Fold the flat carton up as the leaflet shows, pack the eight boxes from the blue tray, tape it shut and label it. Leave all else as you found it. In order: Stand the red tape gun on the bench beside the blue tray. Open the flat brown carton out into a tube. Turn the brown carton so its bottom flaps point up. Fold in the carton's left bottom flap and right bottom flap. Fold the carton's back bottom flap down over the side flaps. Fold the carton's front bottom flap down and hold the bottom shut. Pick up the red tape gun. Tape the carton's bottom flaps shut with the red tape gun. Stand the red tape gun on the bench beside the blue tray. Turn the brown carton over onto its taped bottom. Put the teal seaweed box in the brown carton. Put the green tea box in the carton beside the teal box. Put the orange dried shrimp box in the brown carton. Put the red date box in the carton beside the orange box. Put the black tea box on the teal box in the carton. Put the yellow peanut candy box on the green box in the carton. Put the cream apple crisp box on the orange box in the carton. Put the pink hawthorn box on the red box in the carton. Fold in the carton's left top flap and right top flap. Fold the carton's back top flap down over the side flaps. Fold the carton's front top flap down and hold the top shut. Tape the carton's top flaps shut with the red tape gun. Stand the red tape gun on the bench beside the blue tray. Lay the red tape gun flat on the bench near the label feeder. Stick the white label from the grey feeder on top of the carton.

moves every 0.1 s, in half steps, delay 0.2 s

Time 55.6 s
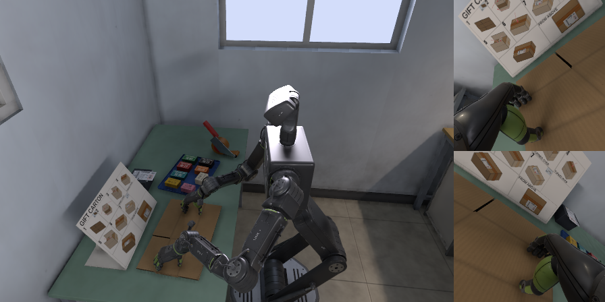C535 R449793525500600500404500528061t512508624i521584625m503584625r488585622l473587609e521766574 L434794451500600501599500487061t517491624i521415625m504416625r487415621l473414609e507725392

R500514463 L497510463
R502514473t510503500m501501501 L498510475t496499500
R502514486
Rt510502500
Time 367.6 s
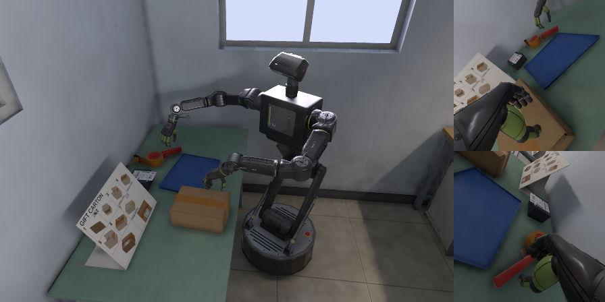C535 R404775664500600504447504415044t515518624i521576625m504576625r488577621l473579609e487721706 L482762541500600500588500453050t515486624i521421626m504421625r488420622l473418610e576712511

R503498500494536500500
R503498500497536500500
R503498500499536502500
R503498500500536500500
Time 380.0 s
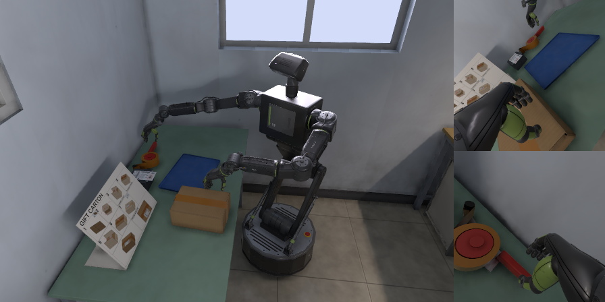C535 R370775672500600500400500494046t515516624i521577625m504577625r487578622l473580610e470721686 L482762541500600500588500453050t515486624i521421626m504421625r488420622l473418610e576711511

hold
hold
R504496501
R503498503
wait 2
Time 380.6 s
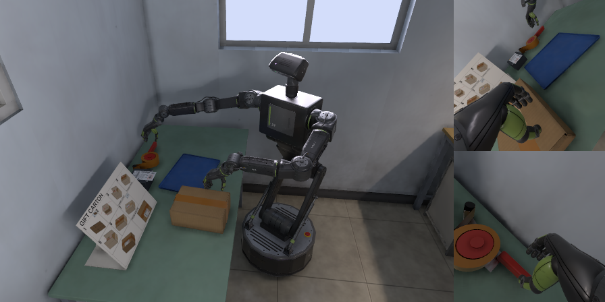C535 R370775672500600500400500494046t515516624i521577625m504577625r487578622l473580610e470721685 L482762541500600500588500453050t515486624i521421626m504421625r488420622l473418610e576711511

hold
R511496481510488501500t500505500i500495500m500495500r500495500l500492499 L516490490500494503500t500488500i500512500m500512500r500512500l500510500
R518496463520474501500 L532484480499486504500
R523496457523470501500i500495500m500495500r500495500l500497500 L539482476499482504500t500489500i500513500m500512500r500512500l500510499
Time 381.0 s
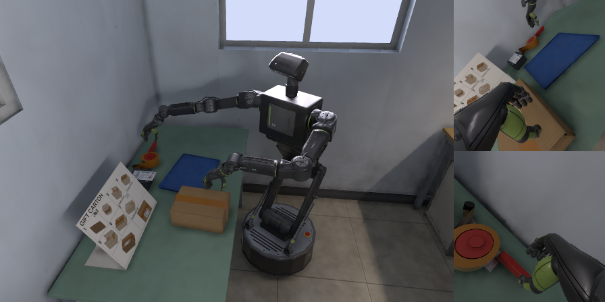C535 R370775670500600503400500490045t515516624i521576625m504576625r487577622l473578610e470721685 L483761540499600500589501455046t515484624i521423626m504423625r488422622l472420610e577711510

R524494460523470501500t500504500i500496500m500496500r500496500l500498500 L538482474500484506500t500490500i499511500m500511500r500512500l500510499
R524496460524470499500i500497500 L536482476499484507500t500490500i500506500m500505500r500506500l500510500
R522496458523470498500t500503500 L535482477499484504500t500497500i500506500m500505500r500506500l500505500
R522496458521470500500t500503500i500498500 L535482477499484504500t500497500m500503500l500504500
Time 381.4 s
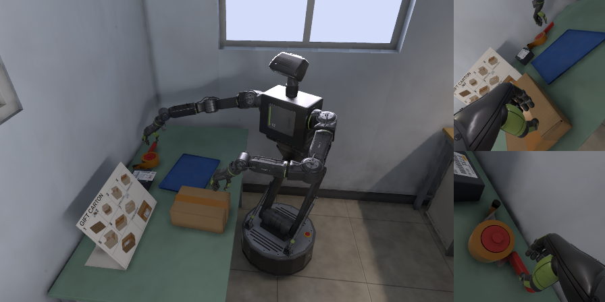C535 R374775662497598520405504468033t515522624i521570625m504570625r488571622l473573609e470721686 L490758534495600499594504467017t515470624i521438626m504438625r488438622l472434609e588710504

R524494460521472500500t501512498i500493499m500497499 L536482476499484504500t500498499i500504499m500502499e539488485
R525492461523472501500t500503500i500498500m500499500 L536482476499484504500t501488497i499507498m500504499e540490487
R525492461523470501500t500499500i500501500 L536482476499484504500t500497499i500502499m500501499e542492488
R527494462523470498500 L538484477499484504500t500492498i500503499m500503500e539496491
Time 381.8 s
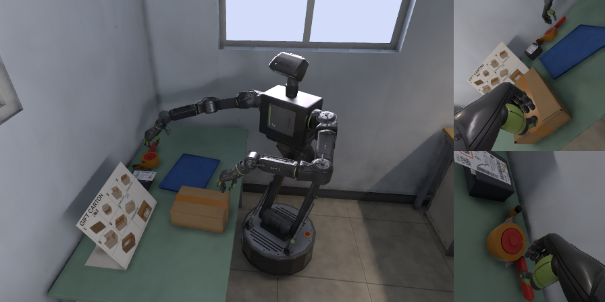C535 R378774653492593536414512450022t516530623i521565625m504568625r488570622l473572609e469721685 L497754529492600497597507479008t516465624i521443625m504441625r488440622l472438609e597708501

R527494462523470498500m500501500 L535482477499484504500t499505502i500496501m500499501e542492491
R525494461523470501500i500501500 L535482477500484506500i500496501
R525496461523472501500 L536484476499484504500
R527494462521472500500 L536484476499484504500
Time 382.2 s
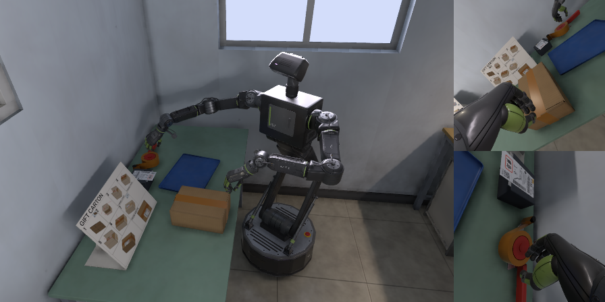C535 R383773645482586549428523434029t515525624i521569625m504569625r488570622l473572609e469721683 L505751523488599496599511491007t515464624i521442625m504442625r488440622l473438609e606707499

R527494462521470500500 L536482476499484504500
R525494464524470499500 L535482477498484506500
R525494464524470499500 L535482477498484506500
R527494462521470500500 L538484477500484506500
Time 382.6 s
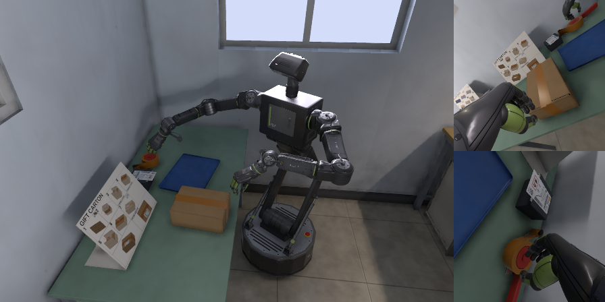C535 R387772637471576558444535425029t515525624i521569625m504569625r488570622l473572609e468722680 L512747518485599493599515503010t515466625i521441625m504441625r488440622l473438609e615706498

R527494462521472500500 L536484476500484506500
R525494464523472501500 L536482476499484504500
R525494464523470501500 L536482476499484504500
R525496464524470499500 L535484477499484504500
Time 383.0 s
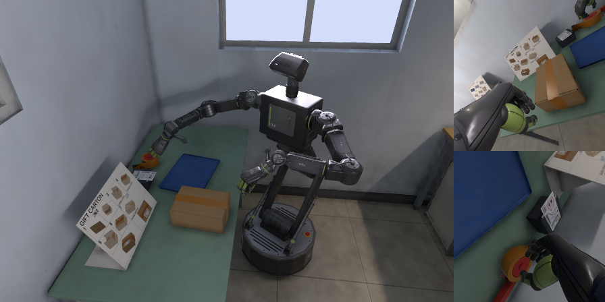C535 R392771629458566562462549422029t515525624i521569625m504569625r488570622l473572609e466723677 L519744512482598490597519515010t515466625i521441625m504441625r488440622l473438609e624706498

R524496465524472499500 L535484477499484504500
R525496464521472500500 L535484477499484504500
R525496464521470500500 L538484477499484504500
R524496465523470501500 L536482476498484506500
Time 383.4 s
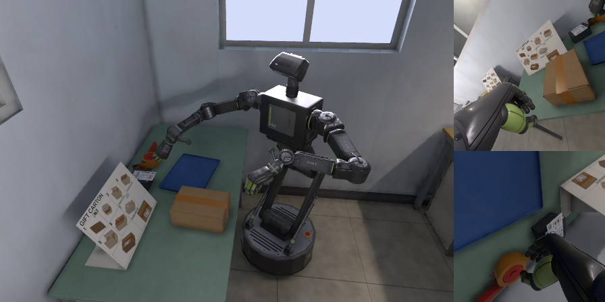C535 R396770621444556562479563425029t515525624i521569625m504569625r488570622l473572609e465725672 L526741507480597488594522527010t515466625i521441625m504441625r488440622l473438609e632705499

R523496464523470501500 L535482477498484506500
R523498464523472501500 L535482477499484504500e533484507
R521500463523472498500 L535482477500482506500e532486509
R520500464523470498500 L535482477500482506500
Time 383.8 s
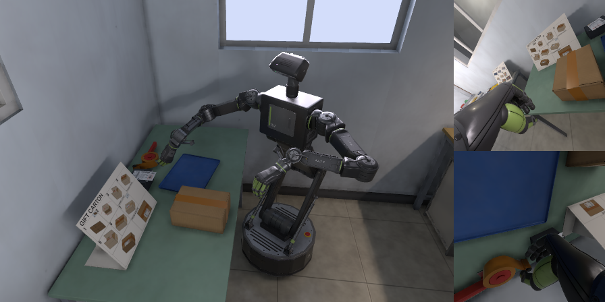C535 R400769613431545556496575434029t515525624i521569625m504569625r488570622l473572609e465726667 L533737501478596484589526538010t515466625i521441625m504441625r488440622l473438609e640703501

R518500466523470501500 L535484477499484504500
R517504465523472501500 L535484477499484504500
R515504463523472501500 L535482477499484504500
R514506465523470501500 L535482477499484504500
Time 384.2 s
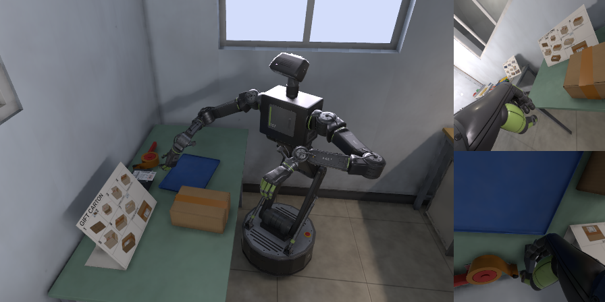C535 R403770604420537547509585449029t515525624i521569625m504569625r488570622l473572609e464728661 L540734496477595481582530549010t515466625i521441625m504441625r488440622l473438609e647701503

R511510465521470500500 L535484477499484504500
R507512467521470500500 L535484477498484506500
R506514465524470499500 L535482477498484506500
R499518467524472499500 L534482479499484504500
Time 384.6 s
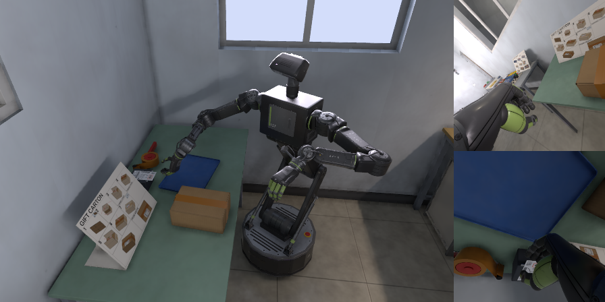C535 R405772596411530533519593468029t515525624i521569625m504569625r488570622l473572609e464729655 L547730490476594477574533558010t515466625i521441625m504441625r488440622l473438609e654700506

R495522469521472500500 L534482479499484504500
R491524474521470500500 L534482479499484504500
R488522480520472501500 L532484480499484504500
R493514489513482500500 L520490488
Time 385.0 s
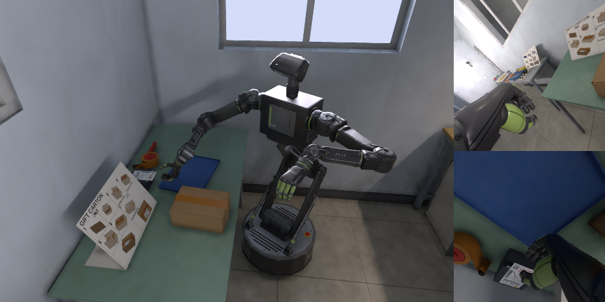C535 R403777588405526518525596489029t515525624i521569625m504569625r488570622l473572609e464730649 L554727485475593473565536567010t515466625i521441625m504441625r488440622l473438609e659698509

hold
L502498501
hold
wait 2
R500498503
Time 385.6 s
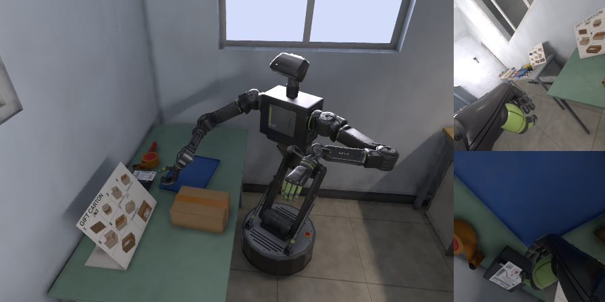C535 R402779586404526512525597497029t515525624i521569625m504569625r488570622l473572609e464730647 L557726483475593472562537569010t515466625i521441625m504441625r488440622l472438609e661698510

R497500503 L500496503
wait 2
L500498503
hold
R492498504
R475502508
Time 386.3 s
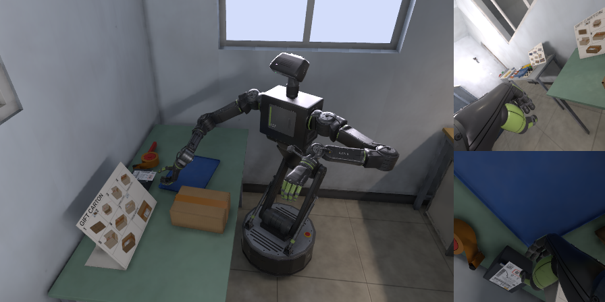C535 R401779586404526512525597497029t515525624i521569625m504569625r488570622l473572609e464730647 L557726483475593472562537569010t515466625i521441625m504441625r488440622l472438609e661698510

R465504510
R464502509
R465500507
R466498506 L502498501
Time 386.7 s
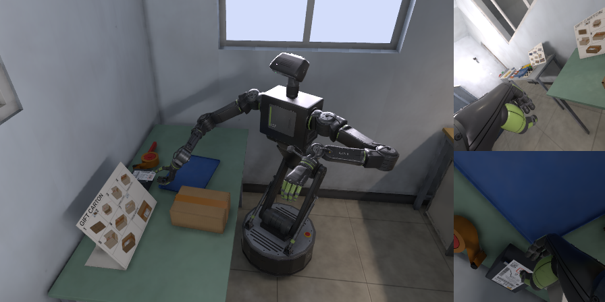C535 R395780588404526512526597497029t515525624i521569625m504569625r488570622l473572609e464729646 L557726483475593472562537569010t515466625i521441625m504441625r488440622l473438609e661698510

R476498503
R490498502
hold
hold
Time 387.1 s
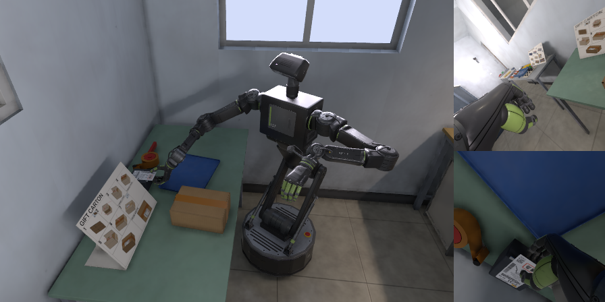C535 R390780589404526512526597497029t515525624i521569625m504569625r488570622l473572609e464729644 L557726483475593472562537569010t515466625i521441625m504441625r488440622l472438609e661698510

R500496503t500503500i500495500m500496500r500495500l500495500
hold
Rm500496500r500494500l500495500
Rt500503500i500495500m500496500r500494500l500495500
Ri500495500m500496500r500495500l500495500
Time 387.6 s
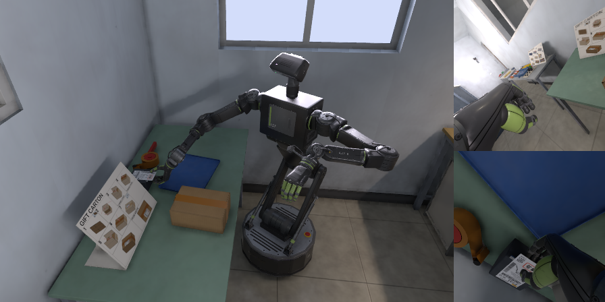C535 R389780589404526512526597497023t515527624i521564625m504566625r488565622l473567609e464729644 L557726483476593472562537569010t515466625i521441625m504441625r488440622l472438609e661698510

Rt500503500i500495500m500496500r500494500l500495500
Rt500503500i500495500m500496500r500494500l500495500
Rt500503500i500495500m500496500r500494500l500495500
Rt500503500i500495500m500496500r500494500l500495500
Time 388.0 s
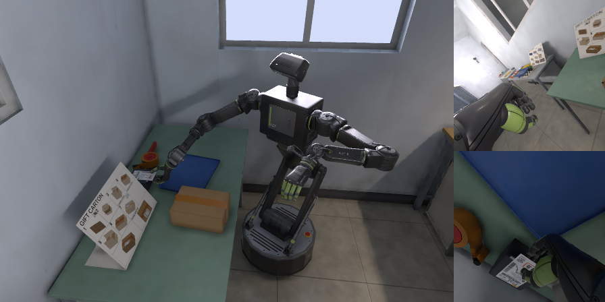C535 R389780589404526512526597497015t515530624i521559625m504561625r487558622l473561609e464729644 L557726483476593472562537569010t515466625i521441625m504441625r488440622l472438609e661698510

Rt500503500i500495500m500496500r500495500l500495500
Rt500504500i500495500m500496500l500495500
Ri500496500m500495500
Rt499504500m500495500
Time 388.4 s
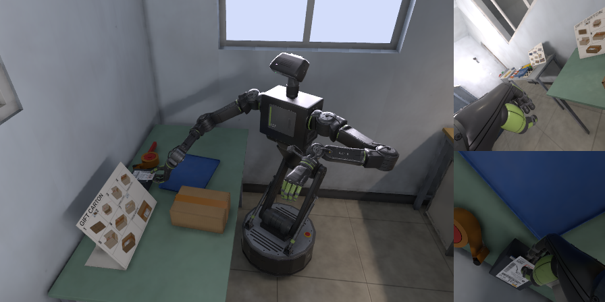C535 R389780589404526512526597497006t516534624i521553626m504556625r487552622l473555609e464729644 L557726483475593472562537569010t515466625i521441625m504441625r488440622l472438609e661698510

Rt499504500m500496500
Rt500504500
Rt500504500
Rt502515494i499490496m500496498r500495500l500496500
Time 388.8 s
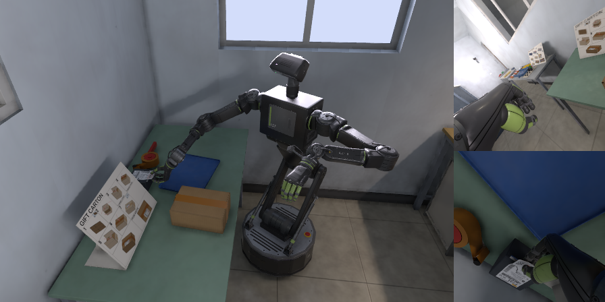C535 R389780589404526512526597497000t515537624i521551626m504552625r487551622l473553609e464729644 L557726483475593472562537569010t515466625i521441625m504441625r488440622l473438609e661698510

Rt504531484i498481491m500491495
Rt507541473i497474486m501487492
R502496501t506540474m501487492r502492496
Rt507539475m502486492
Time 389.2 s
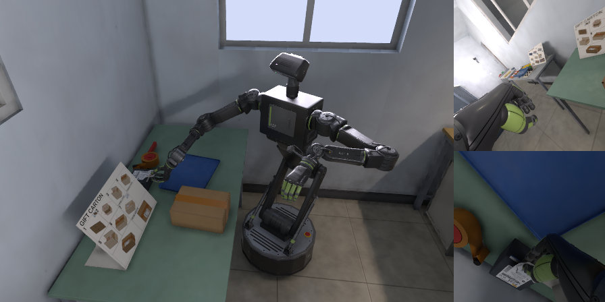C535 R389780589404526512526597497000t515542623i521549625m503551625r487549623l473549609e464729644 L557726483476593472562537569010t515466625i521441625m504441625r488440622l472438609e661698510

Rt508538476
R508490499
R514480499
R520470498
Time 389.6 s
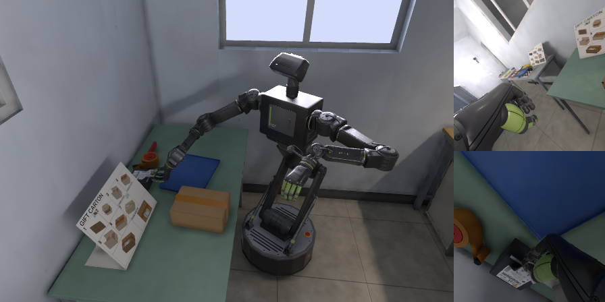C535 R390779589404526512526597497000t514542623i521548625m506550625r488546621l473549609e463728644 L557726483476593472562537569010t515466625i521441625m504441625r488440622l473438609e661698510

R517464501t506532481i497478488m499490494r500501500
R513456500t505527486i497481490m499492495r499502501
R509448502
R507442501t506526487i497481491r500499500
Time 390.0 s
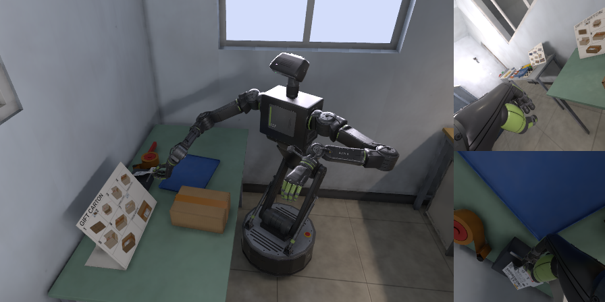C535 R393772588404526511526597497000t514542623i521549625m507549624r488544620l473549609e462726647 L557726483475593472562537569010t515466625i521441625m504441625r488440622l472438609e661698510

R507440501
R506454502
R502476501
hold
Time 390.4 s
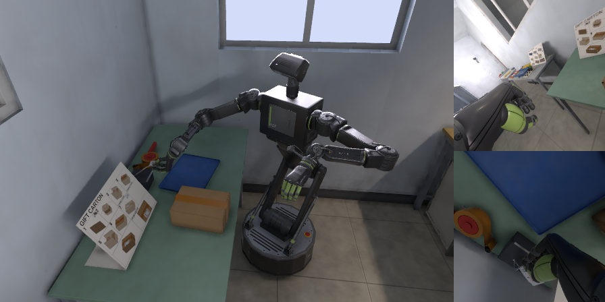C535 R395761588404526511526597497000t514543622i522548625m503549624r488544620l473549609e461722649 L557726483475593472562537569010t515466625i521441625m504441625r488440622l472438609e661698510

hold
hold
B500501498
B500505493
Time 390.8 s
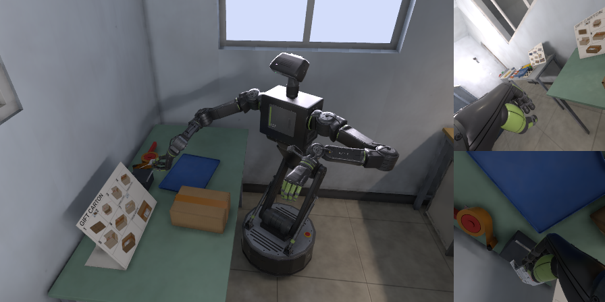C535 R394760588404526512526597497000t514543622i522548625m503549624r488544620l473549609e461722649 L557726483476593472562537569010t515466625i521441625m504441625r488440622l472438609e661698510

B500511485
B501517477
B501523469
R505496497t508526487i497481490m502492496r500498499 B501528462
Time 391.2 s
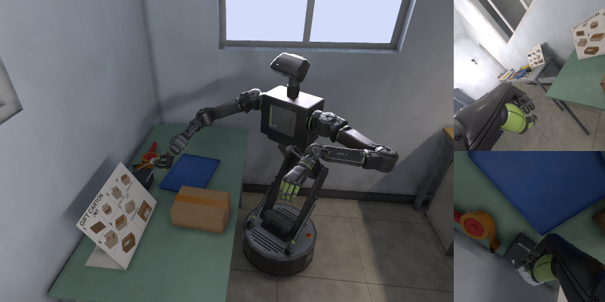C535 R396760594405526516526597496000t514543622i522548625m503549624r488544620l473549609e465722651 L554726482474593473565537566010t515466625i521441625m504441625r488440622l473438609e659698504

B502533454
B503538448
B503542442
B503546437
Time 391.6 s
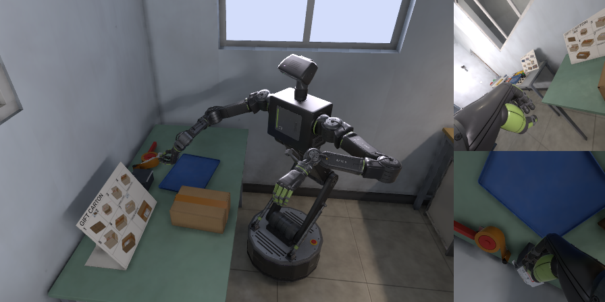C535 R404760608408526528525597492000t514543622i521549625m505549625r488543620l473549609e480722656 L545726477471593477573537557010t515466625i521441625m504441625r488440622l472438609e652698485

B504549432
B505552428
B505555424
B505557421
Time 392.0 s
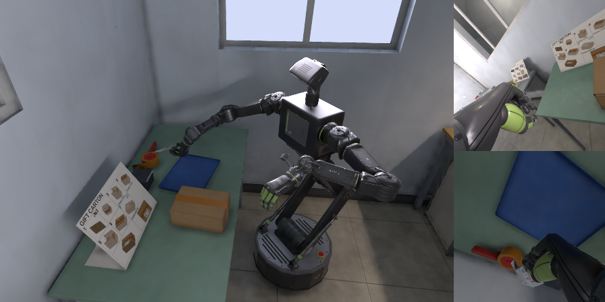C535 R420760629415526546523597487000t514543622i521549625m505549625r488542620l473549609e503722660 L531726471467593483583537541010t515466625i521441625m504441625r488440622l472438609e637698457

B505558419
B505559418
B506560417
Rt509525487r500501500 B506559418
